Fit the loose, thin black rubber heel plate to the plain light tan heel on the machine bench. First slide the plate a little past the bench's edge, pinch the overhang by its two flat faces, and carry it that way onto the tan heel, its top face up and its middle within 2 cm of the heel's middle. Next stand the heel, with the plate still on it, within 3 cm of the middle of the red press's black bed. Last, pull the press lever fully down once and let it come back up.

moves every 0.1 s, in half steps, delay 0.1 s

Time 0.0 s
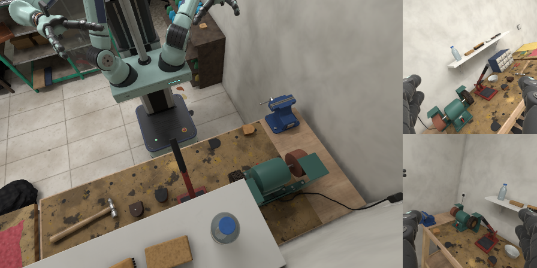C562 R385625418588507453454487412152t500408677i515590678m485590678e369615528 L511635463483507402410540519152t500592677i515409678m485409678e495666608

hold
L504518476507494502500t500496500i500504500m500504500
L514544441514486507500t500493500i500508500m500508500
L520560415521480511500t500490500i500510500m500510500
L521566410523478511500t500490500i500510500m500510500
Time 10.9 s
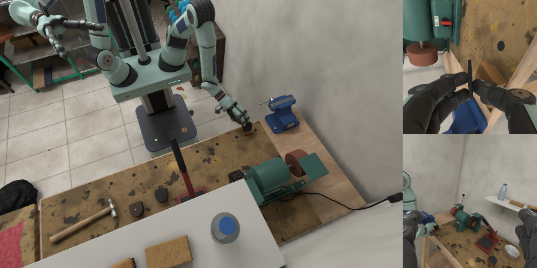C562 R385625418588507453454487412152t500408677i515590678m485590678e369615528 L552749400566545440467589531001t500513676i515490678m485490678e496631461

L510520498
L501510498
hold
hold
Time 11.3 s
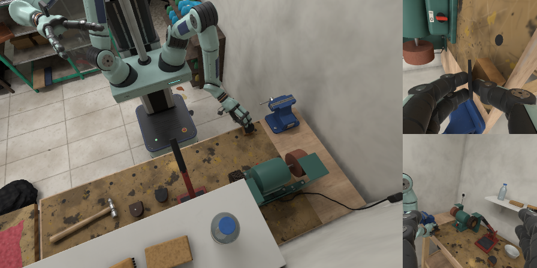C562 R385625418588507453454487412152t500408677i515590678m485590678e369615528 L555753400566545440467589531001t500514676i515490678m485490678e499635459

L500500500
Lt500495498i500505498m500505498
Lt500498499i500502499m500502499
L500502500t500501500i500499500m500499500
hold
Lt500501500i500499500m500499500
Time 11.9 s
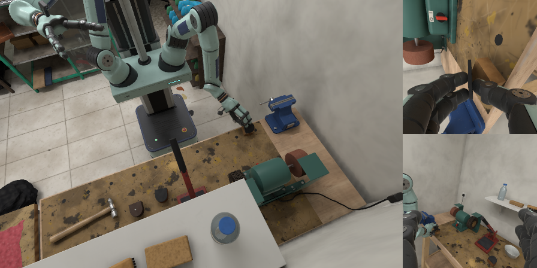C562 R385625418588507453454487412152t500408677i515590678m485590678e369615528 L555753400566545440467589531004t500515676i515488678m485488678e499635459

Lt500501500
Lt500503500i500498500m500498500
Lt500503500i500497500m500497500
hold
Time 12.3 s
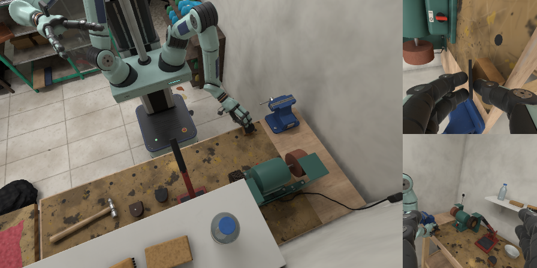C562 R385625418588507453454487412152t500408677i515590678m485590678e369615528 L555753400566545440467589531007t500517676i515487678m485487678e499635458

L495500505
L488500511
L482500517
L480498517
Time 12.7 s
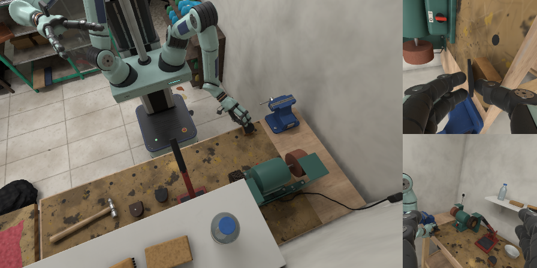C562 R385625418588507453454487412152t500408677i515590678m485590678e369615528 L553753402566545440467589531011t500518676i515485678m485485678e499635459

L478500520
L479500522
L485500514i500499500m500499500
L493500506t500499500
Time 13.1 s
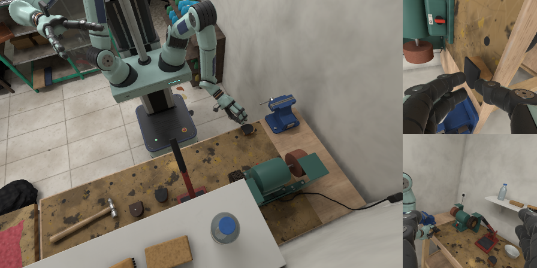C562 R385625418588507453454487412152t500408677i515590678m485590678e369615528 L548753406566545440467589531011t500518676i515485678m485485678e498634459

hold
hold
L502486500494498516500t500501501i500498500m500498500
L504472499487496530500t500505501i500495500m500495500
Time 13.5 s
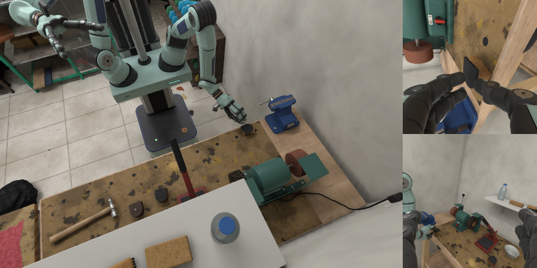C562 R385625418588507453454487412152t500408677i515590678m485590678e369615528 L548753406565546440466589530011t500518676i515484678m485484678e498633459

L506464500482496535500t500508500i500492500m500492500
L506468499482498535500t500510500i500490500m500490500
L507476496484498535500t500511500i500489500m500489500
L508484498484496537500t500511500i500488500m500488500
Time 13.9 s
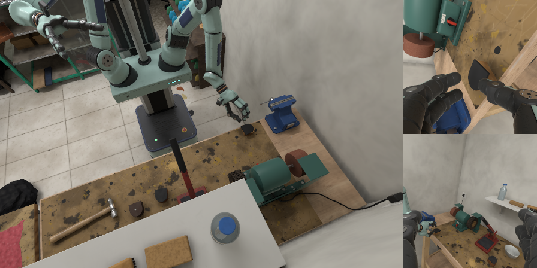C562 R385625418588507453454487412152t500408677i515590678m485590678e368615528 L549746406555553435443580518029t500527677i515475678m485475678e503625475

L510494498483496537500t500511500i500488500m500488500
L513500495482498535500t500511500i500488500m500488500
L517506494484498535500t500512500i500488500m500488500
L517510494483496537500t500512500i500488500m500489500
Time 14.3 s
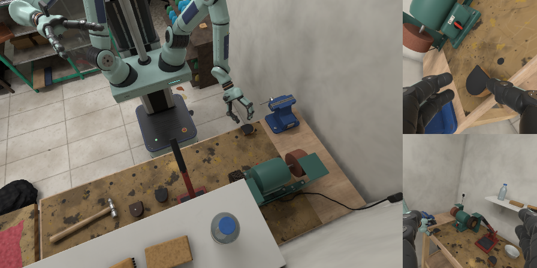C562 R385625418588507453454487412152t500408677i515590678m485590678e368615528 L551745404542557430424564507057t500541677i515461679m485461679e510624486

L517514494483496537500t500512500i500488500m500489500
L517516494482498535500t500511500i500489500m500488500
L517518494482498535500t500511500i500489500m500488500
L517518494482498535500t500509499i500491499m500491499
